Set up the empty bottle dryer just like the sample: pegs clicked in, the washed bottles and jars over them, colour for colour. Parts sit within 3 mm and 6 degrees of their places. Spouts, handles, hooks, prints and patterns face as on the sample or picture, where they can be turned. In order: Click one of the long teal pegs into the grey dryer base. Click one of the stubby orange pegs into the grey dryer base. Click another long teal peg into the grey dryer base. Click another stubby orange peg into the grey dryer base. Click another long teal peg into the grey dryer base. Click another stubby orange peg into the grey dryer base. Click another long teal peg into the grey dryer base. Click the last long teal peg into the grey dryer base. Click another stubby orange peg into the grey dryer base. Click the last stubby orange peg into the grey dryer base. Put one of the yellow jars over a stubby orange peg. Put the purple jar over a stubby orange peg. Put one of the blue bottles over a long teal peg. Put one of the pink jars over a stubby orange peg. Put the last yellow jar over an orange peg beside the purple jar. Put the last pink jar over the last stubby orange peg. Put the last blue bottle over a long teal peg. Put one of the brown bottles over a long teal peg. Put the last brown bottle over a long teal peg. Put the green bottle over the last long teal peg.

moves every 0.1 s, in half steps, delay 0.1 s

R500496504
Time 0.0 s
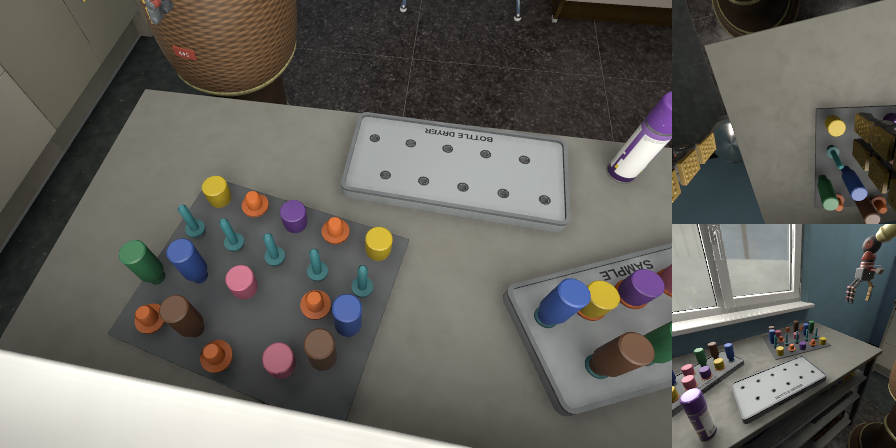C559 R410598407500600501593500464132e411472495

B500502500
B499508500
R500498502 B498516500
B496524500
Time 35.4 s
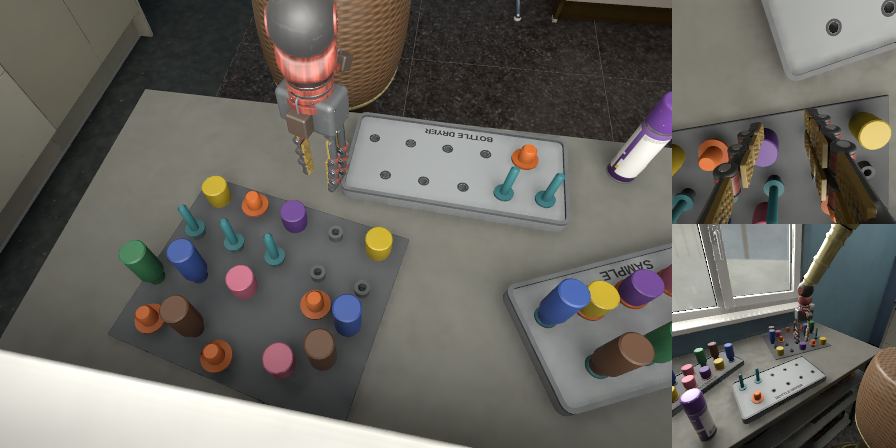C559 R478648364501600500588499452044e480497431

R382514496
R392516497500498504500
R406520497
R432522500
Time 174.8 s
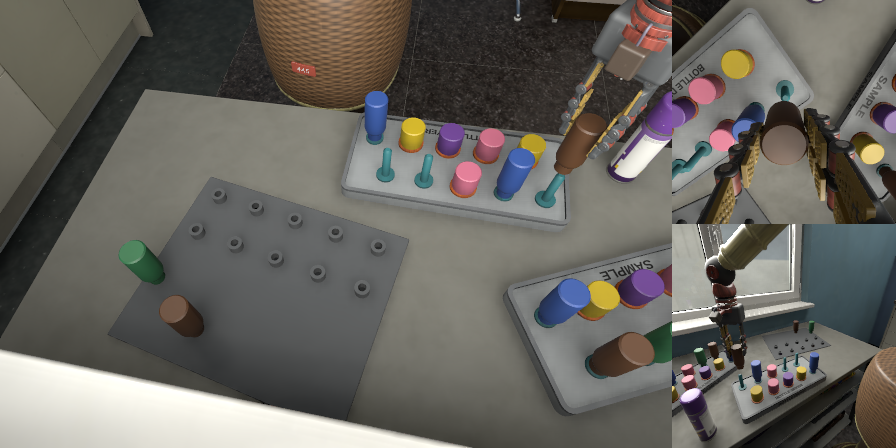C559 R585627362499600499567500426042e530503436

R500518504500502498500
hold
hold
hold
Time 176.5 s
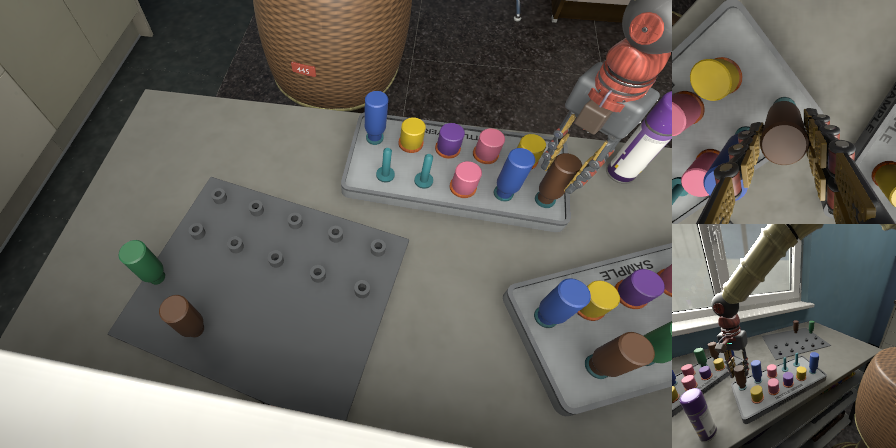C559 R585650362499600500567500426042e535515430

hold
hold
hold
hold
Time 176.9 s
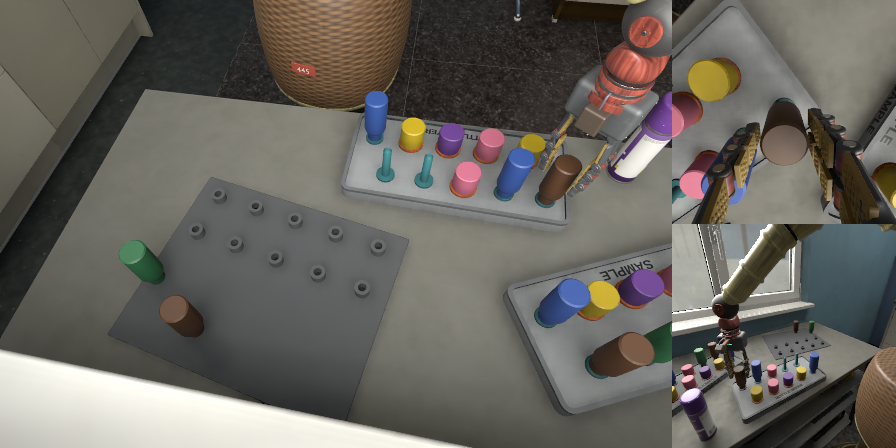C559 R585650362499600500567500426054e535515430

hold
hold
hold
R498496502
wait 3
R500472504
R496444502
R484416496498498498500
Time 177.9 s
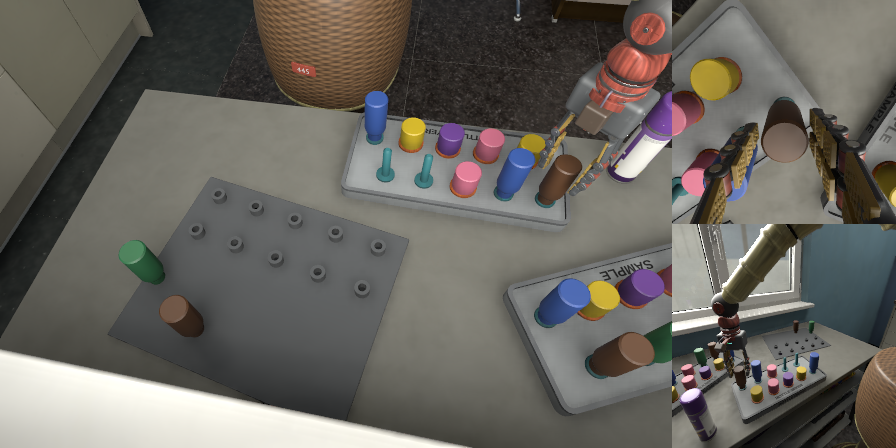C559 R585645362499600500567500426054e534512431

R465412492500496500503
R436426480500494500500
R413452469502492500500
R396478463502490500500
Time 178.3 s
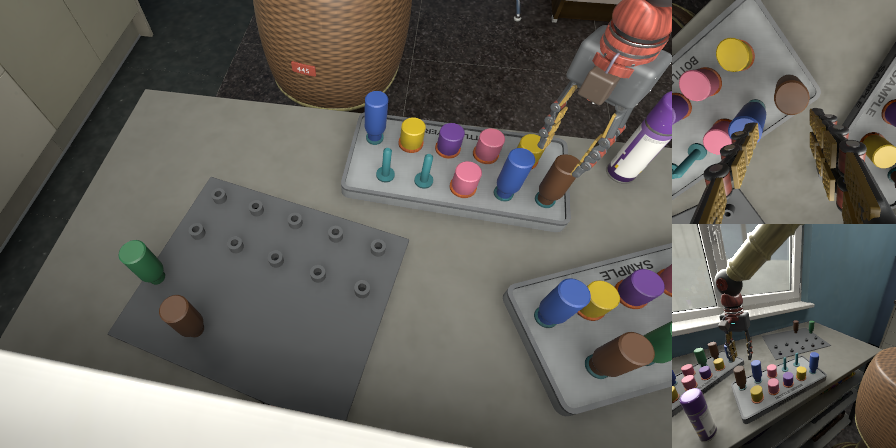C559 R574631358500600499570499428054e525504433

R394492461500488502500
R394498463500488502500
R394500463500488502500
R394500463500490502500
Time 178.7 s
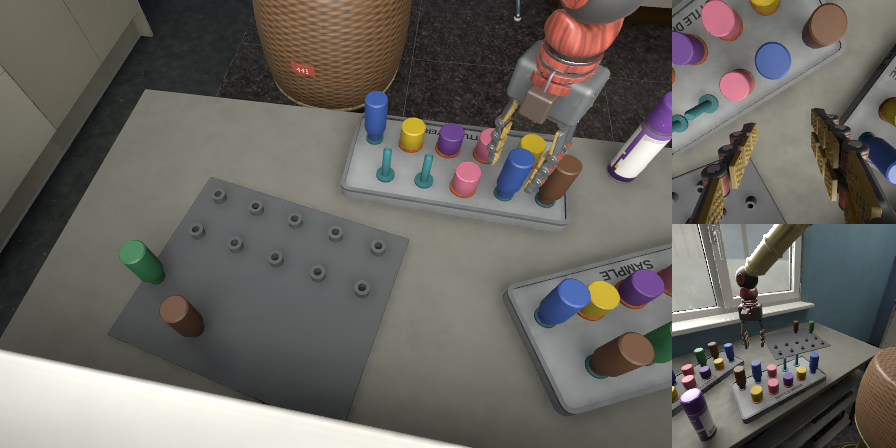C559 R552631350500600500576500434057e515502430

R394502463498490502500
R394502463498490502500
R392502463500488502500
R392502463500488502500
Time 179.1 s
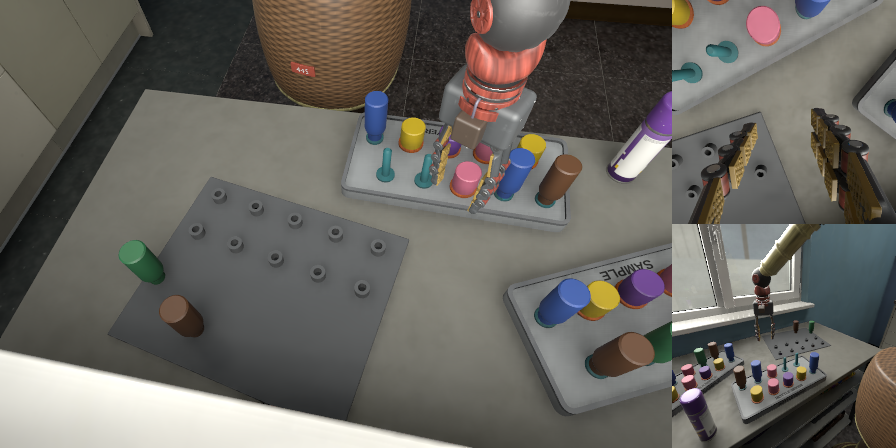C559 R530632342500600500580500440057e505502426

R394502461500490502500
R394502463498490502500
R394500463498490502500
R394500463500488500500
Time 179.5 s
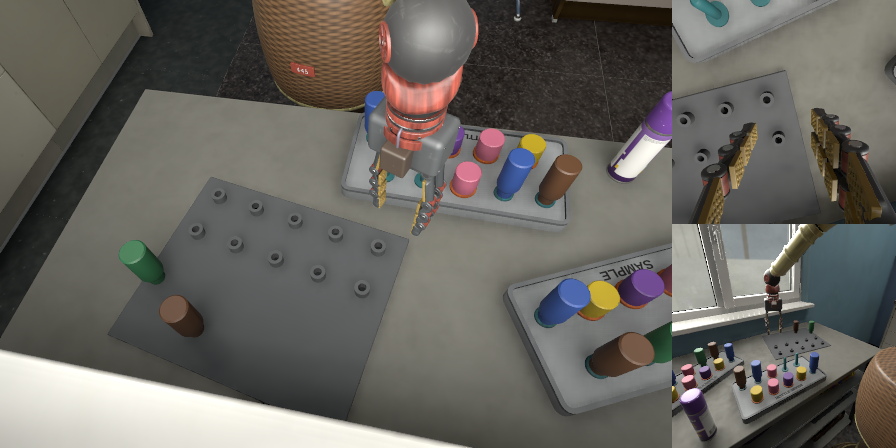C559 R508633334500600500585500447057e495504421

R394500463500488500500
R394502463500490502500
R394502463498490502500
R394502461498490502500
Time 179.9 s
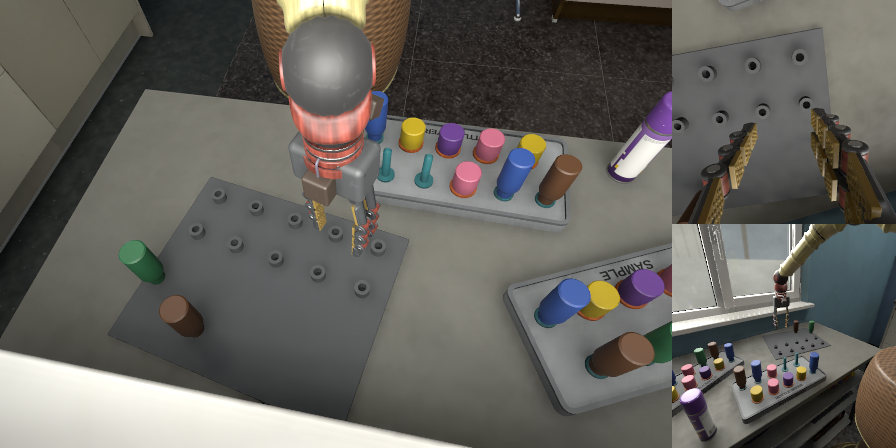C559 R487634325500600500589500454057e485509416

R394502463498488502500
R394502463500488502500
R394500463500490502500
R392500461498490502500
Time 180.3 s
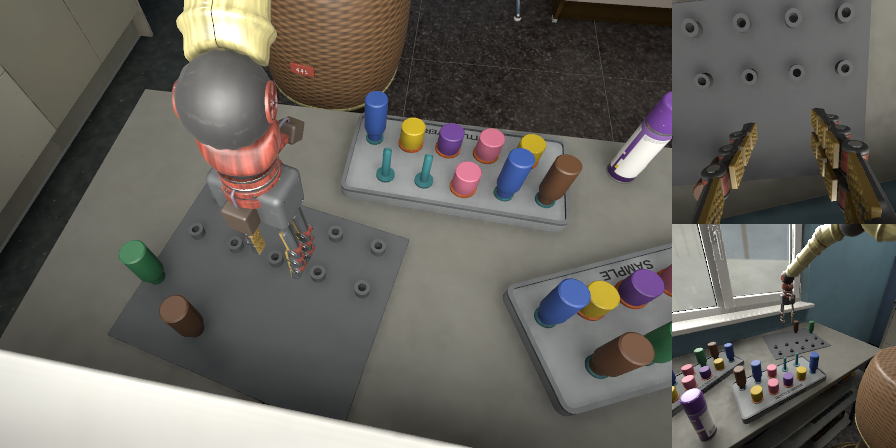C559 R465635317500600500592500461057e475515410

R394502463498490502500
R394502463498488502500
R397504465500490502500
R405508468500490502500
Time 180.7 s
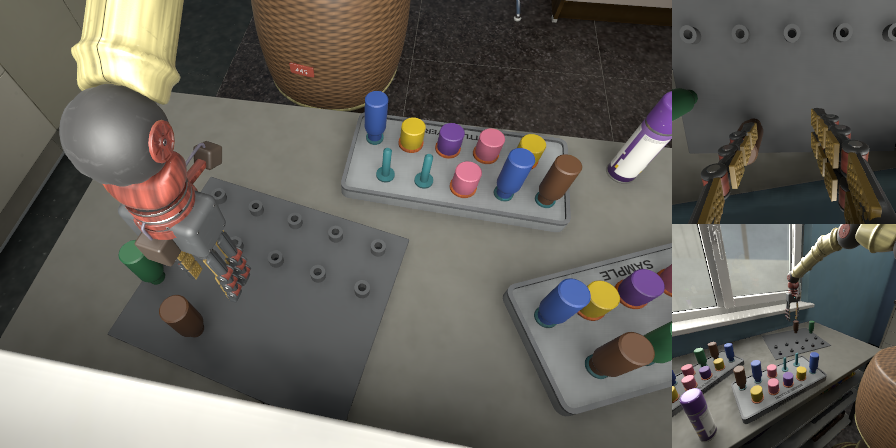C559 R443637309500600500595500468057e464524405

R419516472498492500500
R442520481498494500500
R465520490
R486510498
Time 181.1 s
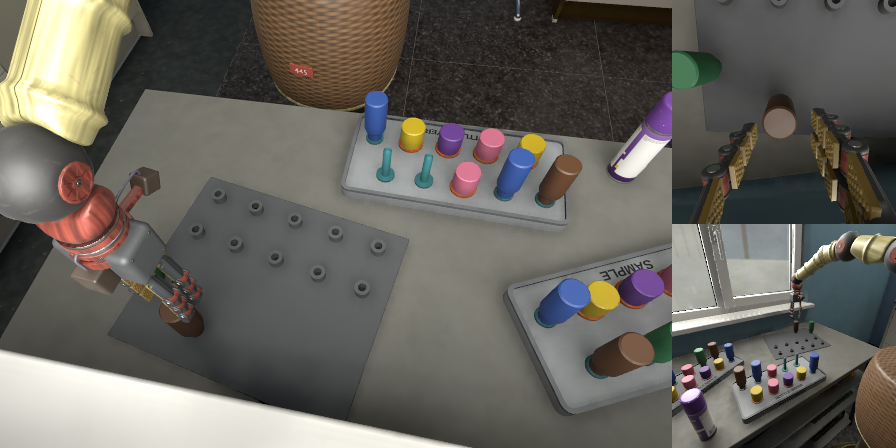C559 R430641304501600500596500472057e457534401

hold
hold
R500498504
R498502504
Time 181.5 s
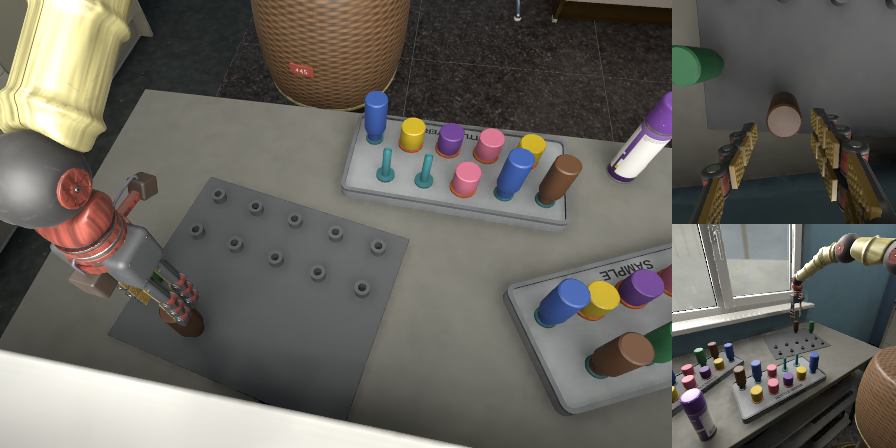C559 R430642304500600500596500472057e457534401

R500522504
R501540506
R501552506
R500546504500498502484
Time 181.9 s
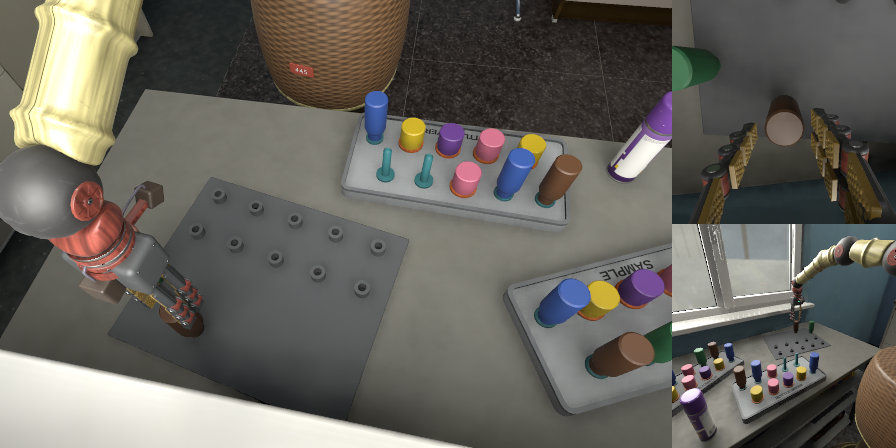C559 R430649305500600500596500472057e456538399

R500534504
R500522504
R498506504
hold
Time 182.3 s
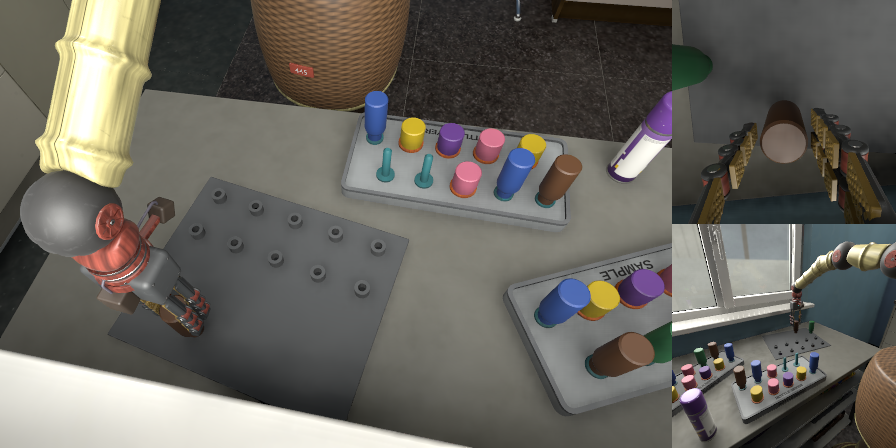C559 R430655305499600500596501473052e456541398

hold
hold
R500496502
hold
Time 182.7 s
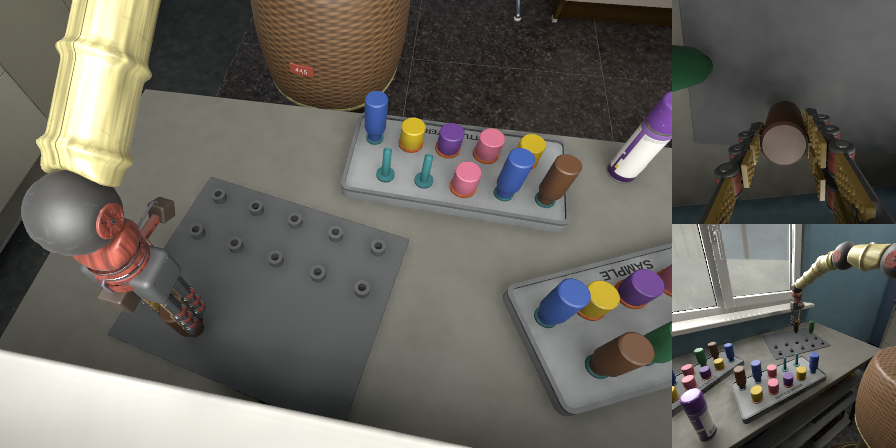C559 R430655305499600500596501473042e456541398

hold
hold
R500470504
R505446509
R525430527
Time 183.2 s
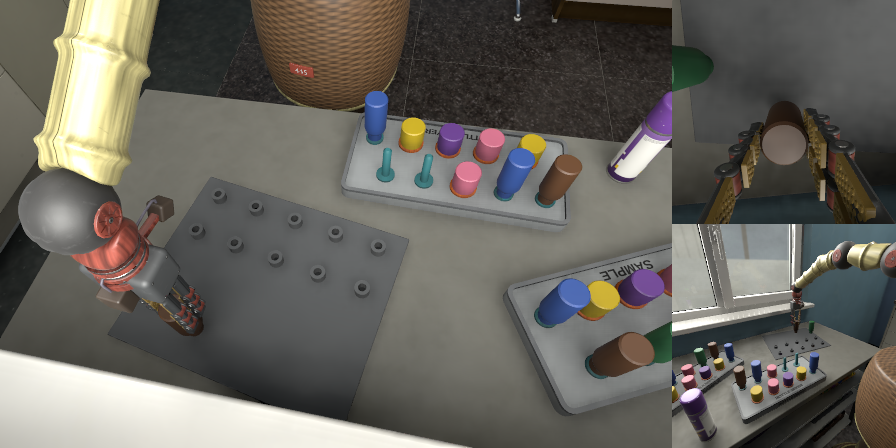C559 R430650305499600500596501473042e457537399

R552438555500498498500
R570448569500496498500
R580460574500496500500
R581472576502496500500
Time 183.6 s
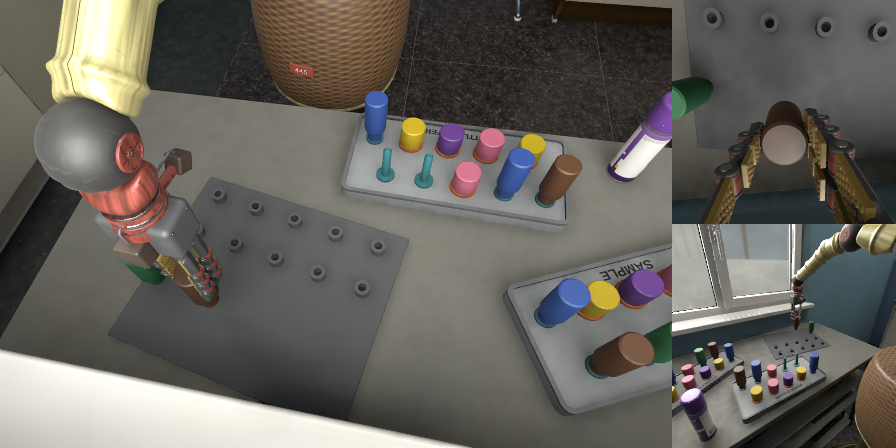C559 R443640317499600499597500475042e464520409

R579472576502496498500
R579472578502494498500
R579470578
R581470578500496500500
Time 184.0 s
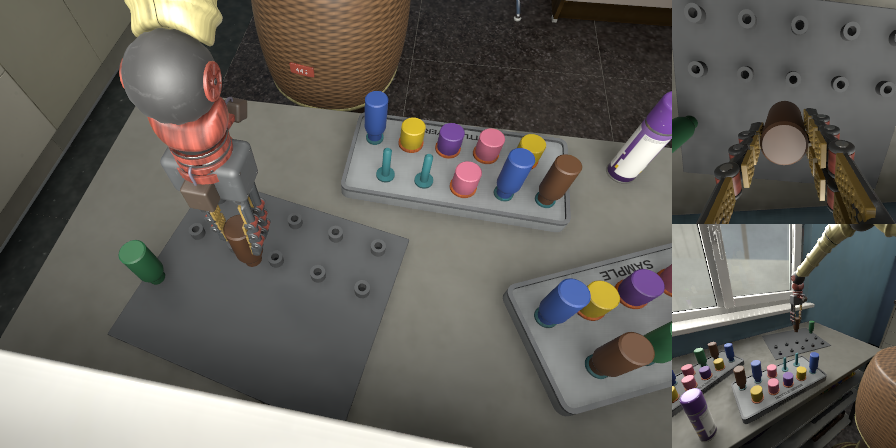C559 R460635332499600499598501478042e473506420

R581470578502496498500
R581470578502494498500
R579470576
R579470576502496498500
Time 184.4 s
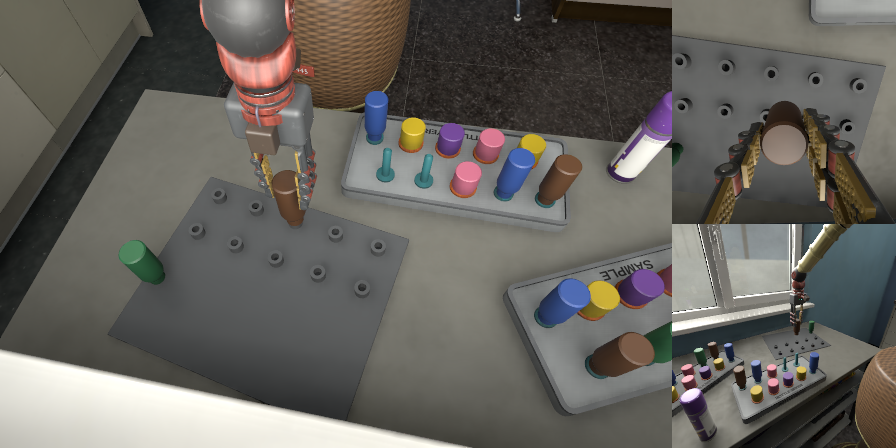C559 R477629347499600499598501481042e481496432

R579470576502496498500
R581474576502494498500
R581480578502494498500
R581492578
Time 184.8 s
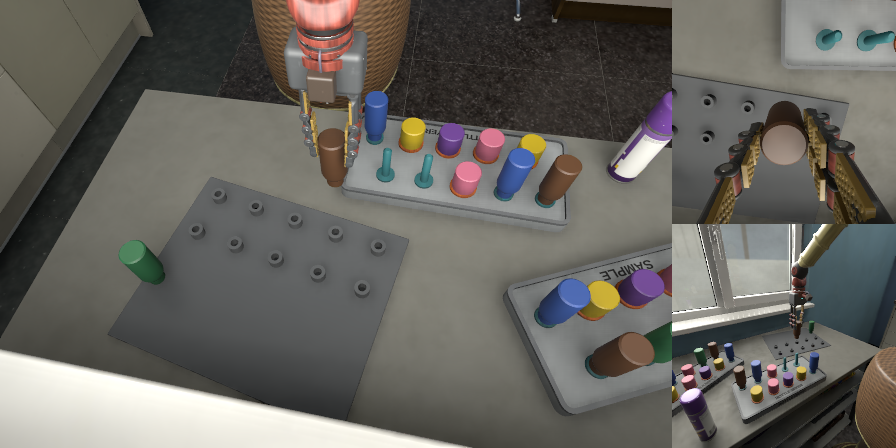C559 R494625362499600499599501485042e488488444

R581500576500496498500
R574508569500496498500
R563514560502496498500
R543520543
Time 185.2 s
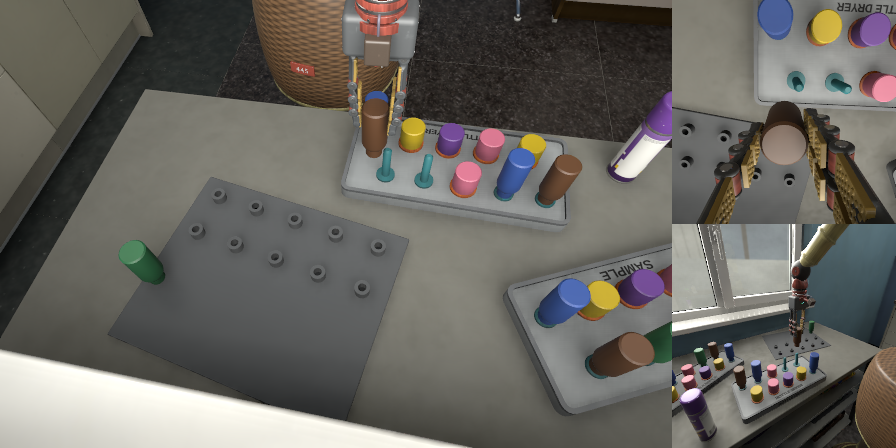C559 R509626376499600499599501487042e493485452

R525522525500498498500
R511514511
hold
hold
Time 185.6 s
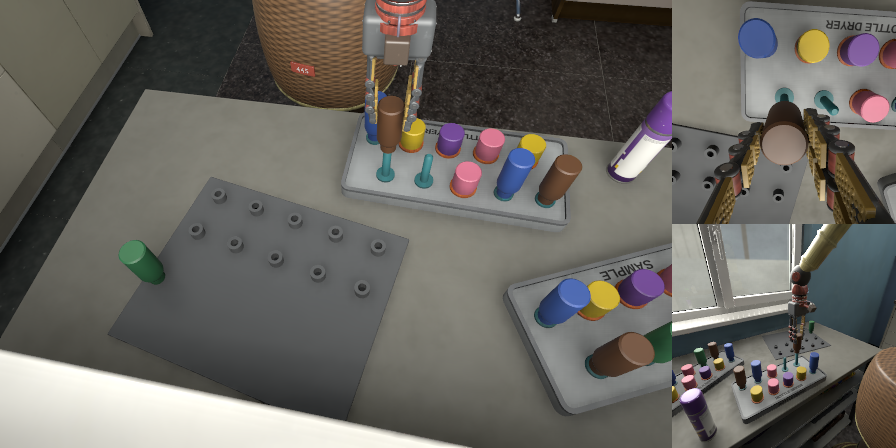C559 R513630379500600499599500488042e495486452

hold
hold
R500520504502500502500
R500546504504500502500
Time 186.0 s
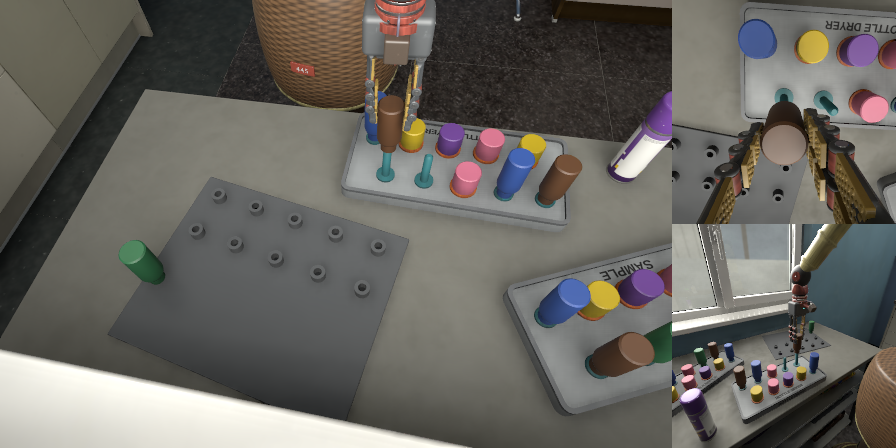C559 R513631379500600500599500488042e495486451

R500564504
R498560500
R498554502
R498544504
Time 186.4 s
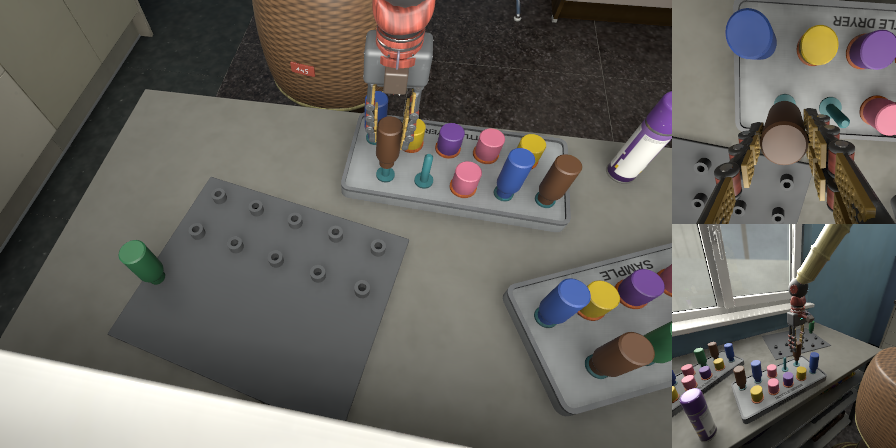C559 R513644379499600502599501488042e497493443

R500530504
R500520504500500500513
R500508502
hold
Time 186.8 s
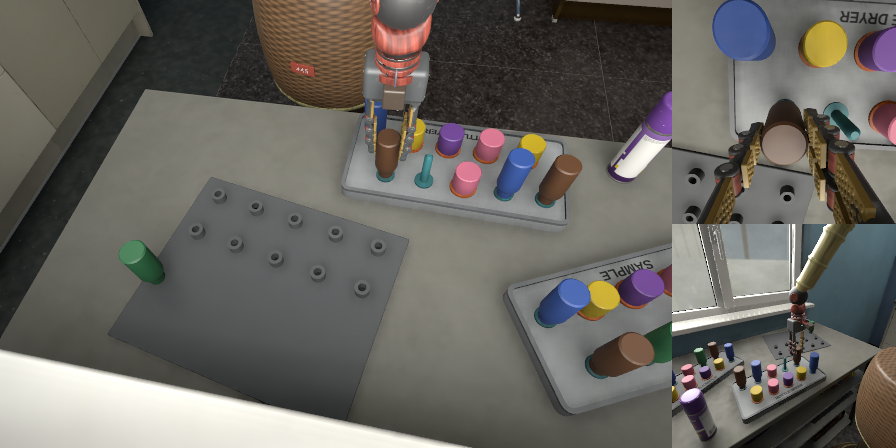C559 R513650379499600502599502488042e498496440

R498498502
hold
hold
hold
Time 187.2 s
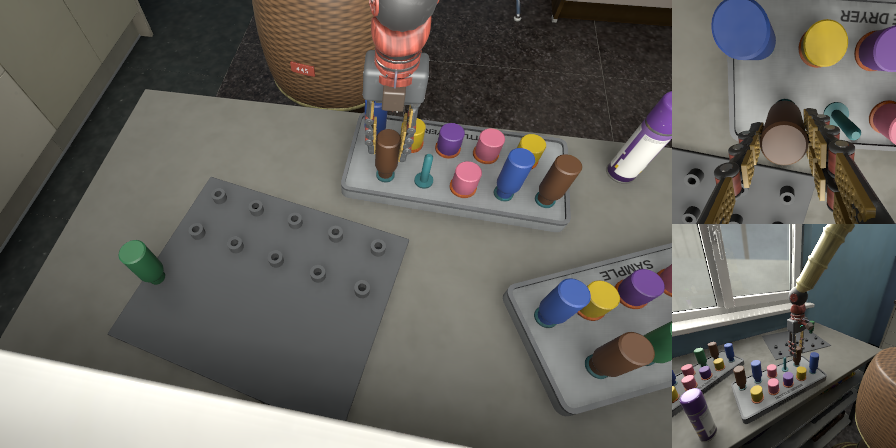C559 R513650379499600502599501488043e498496439

hold
hold
hold
hold
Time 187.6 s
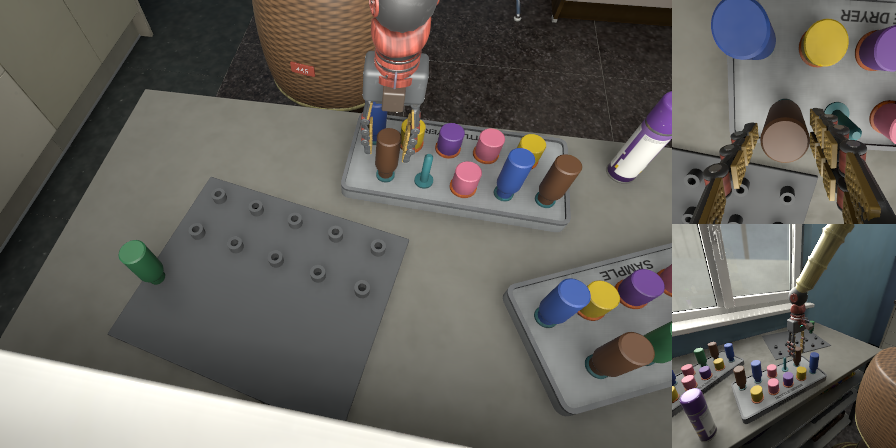C559 R513650379499600502599501488055e498496439

hold
hold
hold
hold
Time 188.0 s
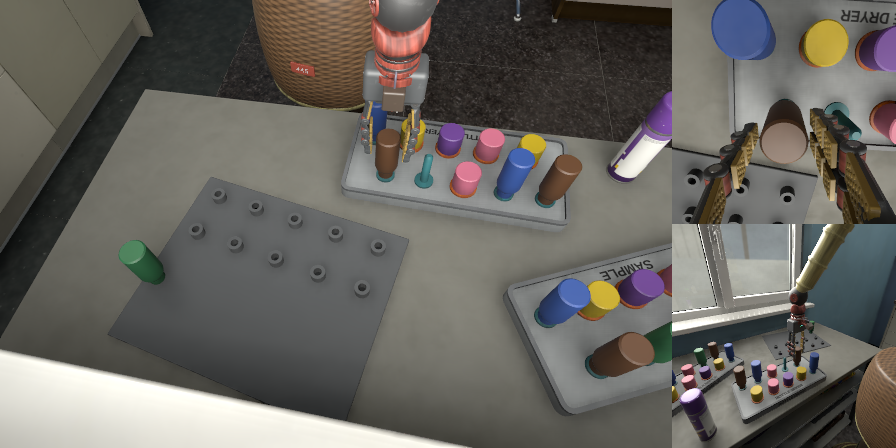C559 R513650379499600502599501488055e498496439

R500472504498500498500
R498444502496500498500
R490416499
R476408495498500500503
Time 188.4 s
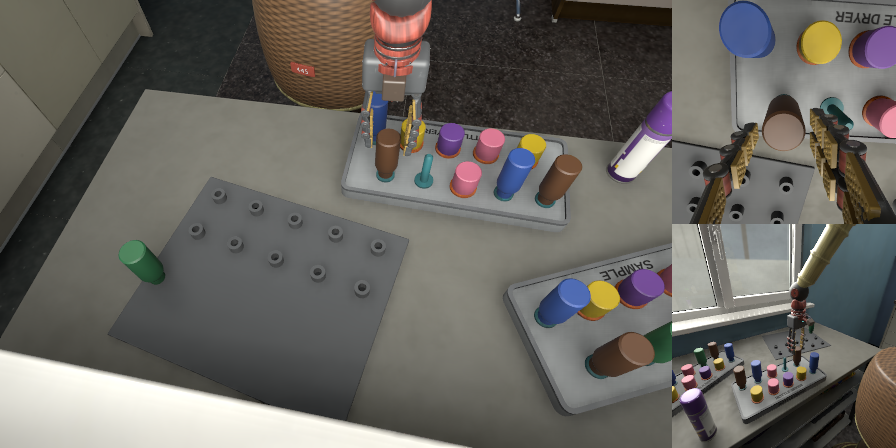C559 R512641379500600500599500488055e496491446

R450420478
R422446462
R403474452
R397488449
